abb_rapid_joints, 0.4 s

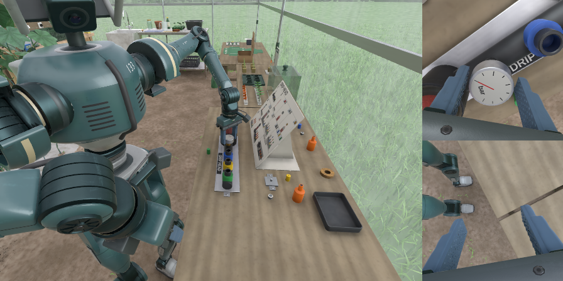R joints 123 59 -121 118 -56 64 -52, 381 -173 303, -6 43 -90, 99 16 0, 66. L joints 43 102 -81 127 -107 55 9, 238 429 97, 0 1 -100, -38 -92 -1, 55. Torso joints 492. Base. Camera 579 -326 648, -41 72 -56, 87 49 -1
T_ROB_R: MoveAbsJ [123.1,59.4,-121.0,118.0,-56.5,64.0,-52.4], vmax, fine, tool0;
T_ROB_R: g_MoveTo 65.6;
T_ROB_L: MoveAbsJ [42.7,102.2,-81.1,127.0,-107.4,54.9,8.6], vmax, fine, tool0;
T_ROB_L: g_MoveTo 55.0;
Set_torso [492.2];
Set_base [0.0,0.0,0.0];

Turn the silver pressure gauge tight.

T_ROB_R: MoveAbsJ [123.1,59.5,-121.1,118.0,-56.5,64.0,-52.5], vmax, fine, tool0;
T_ROB_L: MoveAbsJ [40.9,102.3,-79.7,127.0,-107.5,54.4,-8.2], vmax, fine, tool0;
T_ROB_L: g_MoveTo 40.0;
Set_base [0.1,0.0,0.0];
